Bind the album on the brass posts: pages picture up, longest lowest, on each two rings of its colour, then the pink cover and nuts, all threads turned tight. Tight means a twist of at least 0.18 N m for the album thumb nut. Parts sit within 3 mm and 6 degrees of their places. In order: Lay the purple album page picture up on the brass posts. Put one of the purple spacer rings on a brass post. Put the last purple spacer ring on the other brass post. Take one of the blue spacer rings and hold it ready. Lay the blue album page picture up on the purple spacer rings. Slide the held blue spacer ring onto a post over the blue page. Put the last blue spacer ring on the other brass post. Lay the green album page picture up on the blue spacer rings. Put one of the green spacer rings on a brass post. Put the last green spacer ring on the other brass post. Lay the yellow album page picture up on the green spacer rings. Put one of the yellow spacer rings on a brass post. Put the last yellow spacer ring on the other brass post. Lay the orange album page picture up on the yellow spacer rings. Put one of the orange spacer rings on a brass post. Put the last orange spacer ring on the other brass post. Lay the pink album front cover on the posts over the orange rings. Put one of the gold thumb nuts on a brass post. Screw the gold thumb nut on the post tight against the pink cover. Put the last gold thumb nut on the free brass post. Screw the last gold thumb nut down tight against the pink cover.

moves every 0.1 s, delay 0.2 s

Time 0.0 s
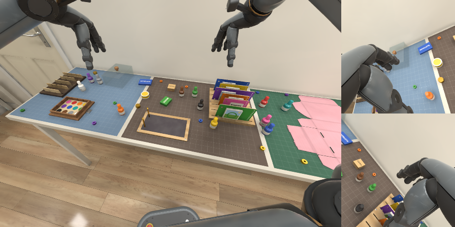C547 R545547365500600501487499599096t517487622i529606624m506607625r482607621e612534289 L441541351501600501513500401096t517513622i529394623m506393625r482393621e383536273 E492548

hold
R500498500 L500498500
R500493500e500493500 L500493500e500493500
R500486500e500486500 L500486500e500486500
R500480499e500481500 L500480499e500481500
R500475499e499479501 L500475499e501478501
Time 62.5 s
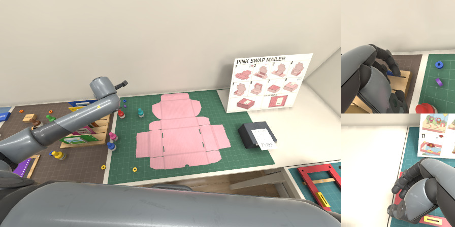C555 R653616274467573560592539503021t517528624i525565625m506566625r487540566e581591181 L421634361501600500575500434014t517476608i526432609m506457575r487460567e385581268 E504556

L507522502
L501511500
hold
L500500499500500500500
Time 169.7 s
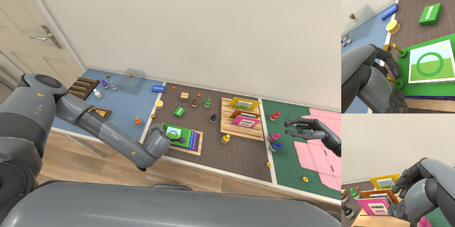C555 R624618314423554533535492594021t517528624i525566625m506566624r487540567e606587200 L486649319500600500527500404014t517476607i526434609m506456567r487459560e413562310 E504556

Lm500500503
Lr500500502
hold
hold
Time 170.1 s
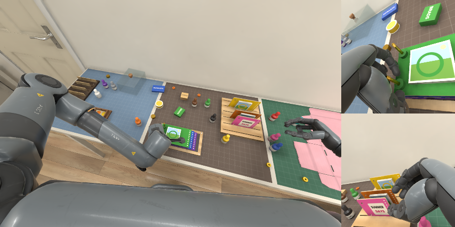C555 R624618314423554533535492594021t517528624i525566625m506566624r487540567e606587200 L486649319500600500527500404015t518476607i526432609m506456574r487460566e413562310 E504556

R501501511500499500500 L500488500
R502504525500498500500 L500475500
R503507541500497500500 L500462500e491479500
R504509549500497500500 L499457502e492474500
R504507545500497499500 L493466507500499500500e487476496
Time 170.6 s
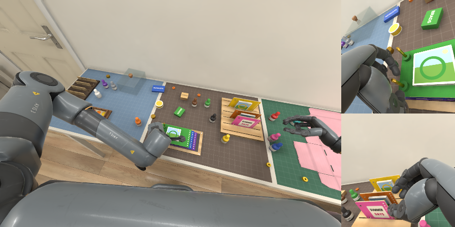C555 R624619318422554532534492594021t517528624i525566625m506566624r487540567e608588205 L486646319500600500528500404015t518476607i526432609m506456575r487460566e412559311 E504556

R503506537500498499500 L486478512e482481491
R502505532500498499500 L483484513500499500500e476493485
R502506534500498500500 L478487517500498500500e468510475
R504509544500498500500 L465493527500497500500e463503468
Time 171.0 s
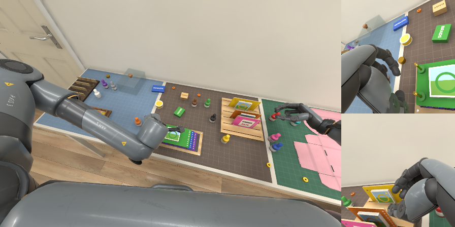C555 R625623337421554528528492596021t517528624i525566625m506566624r487540567e613590224 L483630321500600500528500404015t518476607i526432609m506456575r487460566e406549308 E504556

R504513545500498499500 L454498533500497500500
R502517531500498499500 L449499532500497500500
R500518514 L446499526500496500500
R500510503 L444498516500496500500
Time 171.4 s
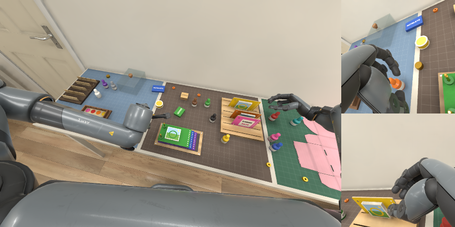C555 R627626355419554525525492597021t517528624i525566625m506566624r487540567e613590245 L469626332500600500532500405015t518476607i526432609m506456575r487460566e391548296 E504556

R501502498 L443498509501497500500
R501499498 L441499503501497500500
L441499499500497500500
R500500501 L440499496500496500500
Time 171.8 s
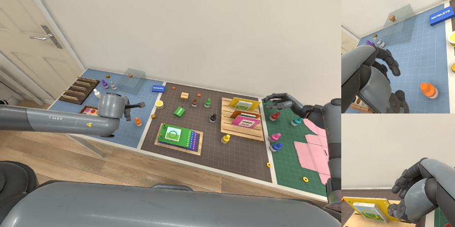C555 R627631358419554524524492597021t517528624i525566625m506566624r487540567e612591252 L445625340500600500536500407015t518476607i526432609m506456575r487460566e380539279 E504556

L441499493500496500500
L441498490500496500500
L443498488500496500500
L444499486500496500500
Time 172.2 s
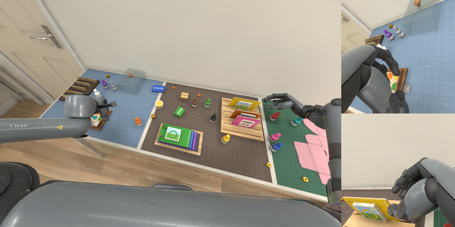C555 R627631358419554524524492597021t517528624i525566625m506566624r487540567e612591251 L419625338500600500541500409015t518476607i526432609m506456575r487460566e375530259 E504556

L450499486500497500500
L462499489500498500500e503491477
L475500492500498500500e502496486
L489500497
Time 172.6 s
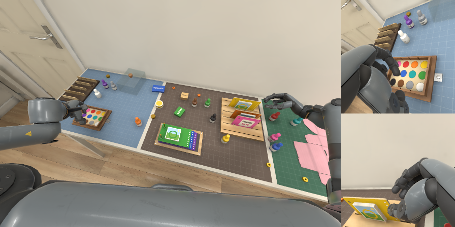C555 R627631358419554524524492597021t517528624i525566625m506566624r487540567e612591252 L395624333500600500546500411015t518476607i526432609m506456575r487460566e377521245 E504556

L497500499
hold
hold
hold
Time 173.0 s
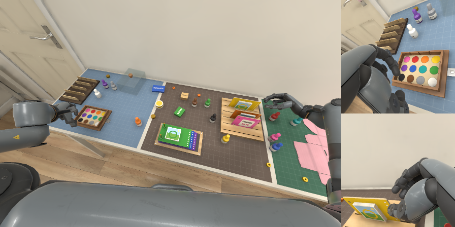C555 R627631358419554524524492597021t517528624i525566625m506566624r487540567e612591251 L388624331500600500547500412015t518476607i526432609m506456575r487460566e377520241 E504556

hold
hold
R500499499
hold
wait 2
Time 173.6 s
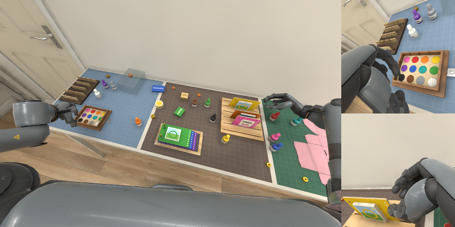C555 R627631358419554524524492597021t517528624i525566625m506566624r487540567e612591251 L389624331500600500547500412015t518476607i526432609m506456575r487460566e377520241 E504556

R494504502499499500500
R488509504
R486510504499499500500
R487509503
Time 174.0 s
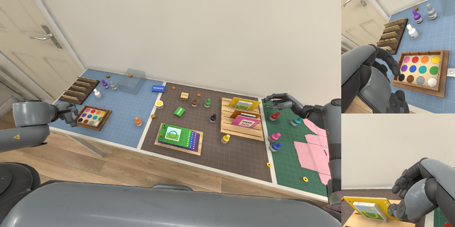C555 R626632358419554524523493597021t517528624i525566625m506566624r487540567e612591251 L389624331500600500547500412015t518476607i526432609m506456575r487460566e377520241 E504556

R488508503
R489507503
R493504502
hold
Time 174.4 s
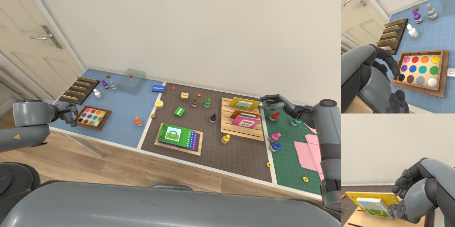C555 R621636360419554522523494597021t517528624i525566625m506566624r487540567e610593251 L389624331500600500547500412015t518476607i526432609m506456575r487460566e377520241 E504556

hold
Rt500504500i500498500m500498500
Rt500506500i500495500m500495500
Rt500506500
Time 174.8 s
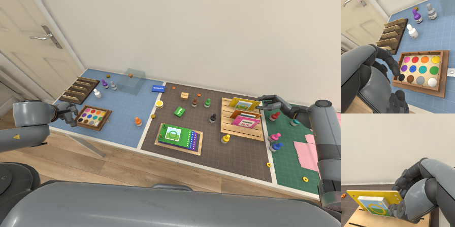C555 R619637360419554522523494597020t517529624i525566625m506566624r487540567e609594251 L389624331500600500547500412015t518476607i526432609m506456575r487460566e377520241 E504556

Rt500506500i500495500m500495500
Rt500506500i500495500m500495500
Rt500506500i500495500m500495500
Rt500506500i499495500m500495500
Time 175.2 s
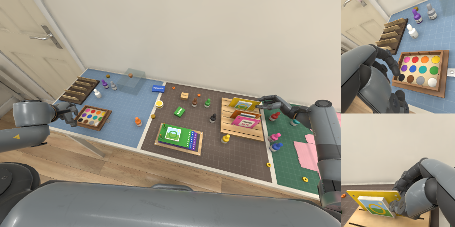C555 R619637360419554522523494597007t517536624i525560625m506560624r487540567e609594251 L389624331500600500547500412015t518476607i526432609m506456575r487460566e377520241 E504556

Rt500504498i500498499m500499499
R500500499t502514494i499493497m500494496r500501498
Rt504525487i499487494m500488493r500500497
Rt505531483i499483492m500485491r500500497
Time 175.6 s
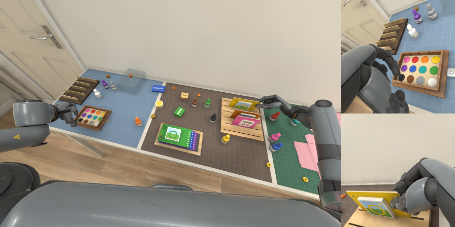C555 R619637360419554522523494597000t517541624i524557625m506557625r487540567e609594251 L389624331500600500547500412015t518476607i526432609m506456575r487460566e377520241 E504556

Rt505529484m500485492r500500497
Rr500500497
R501497499r500500497
R501487499r500500497 L500500500
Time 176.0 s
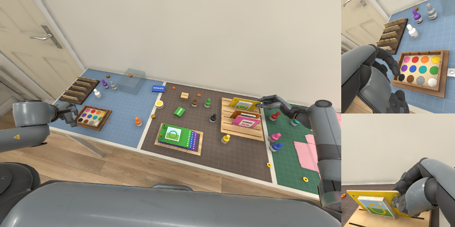C555 R619637360419554522523494597000t516543622i524556624m506556624r487540562e609594251 L389624331500600500547500412015t518476607i526432609m506456575r487460566e377520241 E504556

R501474499
R500463499t505529485r500501497e512488488
R499455500500500501500
R498451500
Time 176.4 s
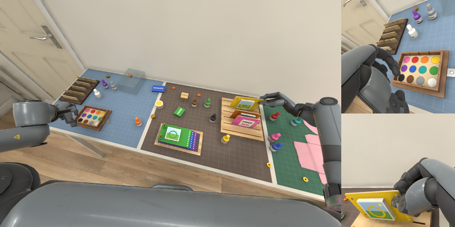C555 R619630360419555523523494597000t517543622i524556624m506556623r487540559e611593249 L389624331500600500547500412015t518476607i526432609m506456575r487460566e377520241 E504556

R494453499498500501500r500501499
R475467493488500502500
R455482488479500505500
R443491484474501506500
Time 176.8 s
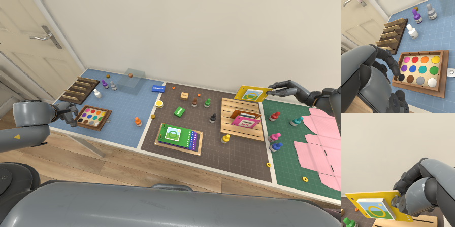C555 R617610360419555521523497597000t516543622i524556624m506556623r487542557e616587244 L389624331500600500547500412015t518476607i526432609m506456575r487460566e377520241 E504556

R441494484473502505500e514471493
R442498484472502505500e511474501
R442502483473502506500e508478508 L500500500
R443505482474501506500e504486512
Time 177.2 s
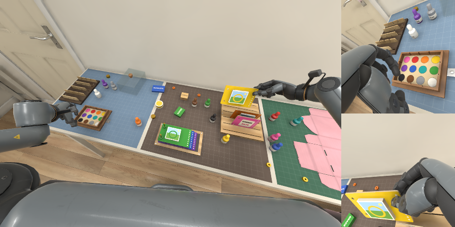C555 R593606352416554502525535590000t516543622i524556624m506556623r487542557e623576238 L389624331500600500547500412015t518476607i526432609m506456575r487460566e377520242 E504556

R444507482474501505500
R444510482474502505500
R444512481474502505500
R445515480475502505500
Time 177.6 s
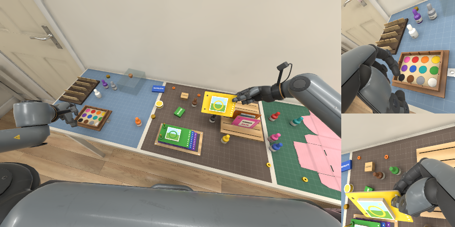C555 R572608345412546487523565572000t516543622i524556624m506556623r487542557e624569243 L389624331500600500547500412015t518476607i526432609m506456575r487460566e377520242 E504556

R446518480476501505500
R446520480476501505500
R447521480476501504500
R449523480478501504500
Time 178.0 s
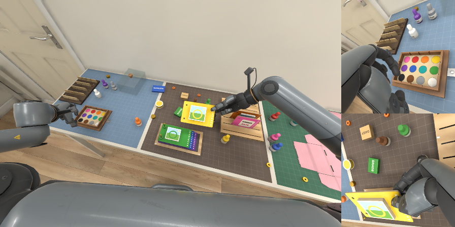C555 R548614336409532475520588543000t516543622i524556624m506556623r487542557e622574252 L389624331500600500547500412015t518476607i526432609m506456575r487460566e377520242 E504556

R453524481480502504500
R468524487486501503500
R485522493493500501500
R496514498497500500500
